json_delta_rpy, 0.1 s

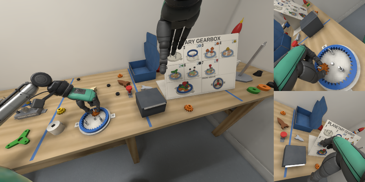R 472 20 276, 0 0 -100, 100 0 0, 96, tips 15 -12 123, 21 106 124, 4 106 125, -13 107 122, -28 104 102. L 411 317 34, -2 -4 -100, -48 88 -3, 8, tips 16 -30 124, 16 -61 126, 7 -44 67, -10 -41 59, -21 -41 53. Base. Camera 204 24 386, 72 23 -66, 25 -97 -7

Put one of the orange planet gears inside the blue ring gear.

{"left": {"grip": 0.12, "thumb": {"thumb_x": 0.0, "thumb_y": 1.7, "thumb_z": 0.0}, "index": {"index_x": 0.1, "index_y": -1.4, "index_z": -0.1}}}
